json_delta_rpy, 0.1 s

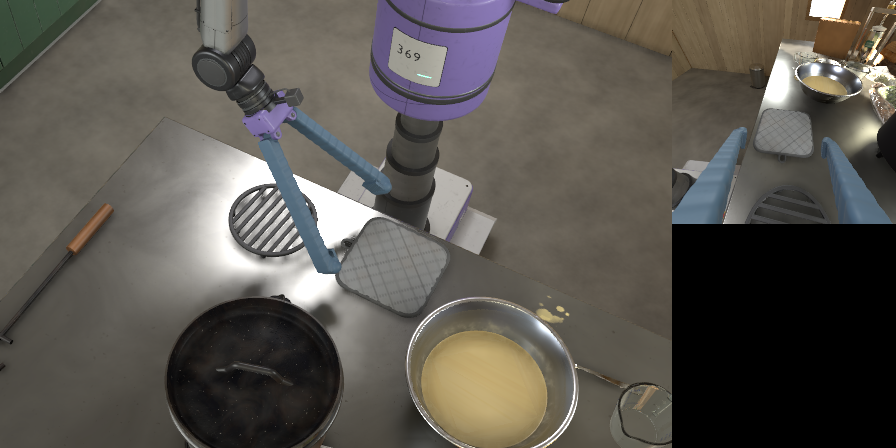R 547 65 75, 0 68 -73, 100 -1 -1, 190. Camera 1403 372 1343, -54 -22 -81, -45 89 6

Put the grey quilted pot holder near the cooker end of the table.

{}
